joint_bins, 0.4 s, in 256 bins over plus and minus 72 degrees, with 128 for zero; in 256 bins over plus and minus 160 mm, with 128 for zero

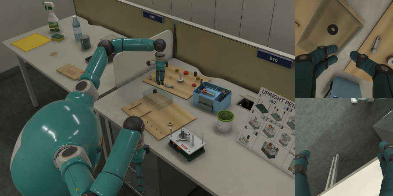R joints 134 101 -65 132 125 -102 -23, 343 -265 225, 0 0 -100, 0 100 0, 126, tips 0 -75 146, 12 74 147, -12 74 147. L joints 135 103 -103 88 -74 88 82, 497 498 127, 0 -1 -100, 32 95 -1, 23, tips 0 20 145, 12 -19 147, -12 -19 147. Torso joints 319. Base. Camera 389 -1113 1196, 1 81 -59, 100 -6 -7

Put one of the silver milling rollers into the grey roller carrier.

128 128 128 128 128 128 128 255 128 128 128 128 128 128 128 128 128 116 131 127 103 130 124 115 46 128 128 128 128 128 128 128 128 128 128 128 128 128
